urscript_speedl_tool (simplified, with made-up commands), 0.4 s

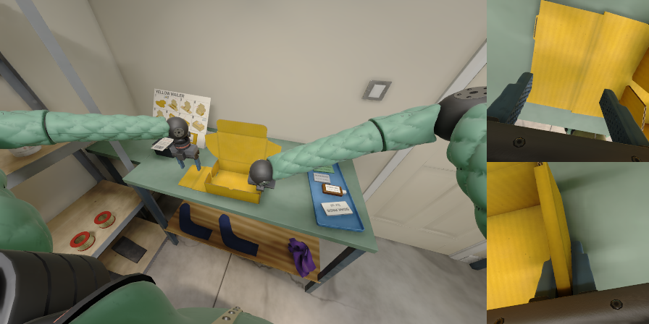R 88 589 495, 11 88 46, 97 1 -25, 9. L -252 536 565, 5 100 -2, 97 -6 -23, 76. Base. Head 17 41. Camera 1450, 0 67 75, 100 0 0

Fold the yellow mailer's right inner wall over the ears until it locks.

right: speedl(in_tool([-0.006, 0.004, 0.011, 0.00, 0.00, 0.00]), a=5)
right: rq_move(239)
left: speedl(in_tool([0.008, -0.020, 0.039, 0.00, 0.00, 0.00]), a=5)
left: rq_move(78)
set_base([0.000, 0.000, 0.000])
set_head([0.00, 0.00])
